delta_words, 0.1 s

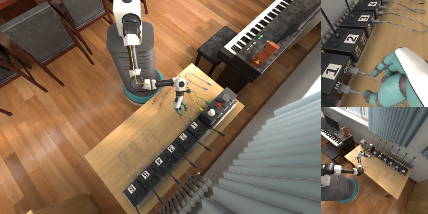R 175 1098 365, 53 72 -44, -72 11 -69, 17, tips 15 24 124, 15 70 126, 6 43 73, -9 39 64, -21 39 58. Base. Camera 1199, 0 94 35, 100 0 0

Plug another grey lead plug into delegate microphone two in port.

R right 4 down 4 away 58 tipnear 1 ccw 16 tipleft 1 close 1t500500500i500500500m500501501r500500501l500500502 B500500500
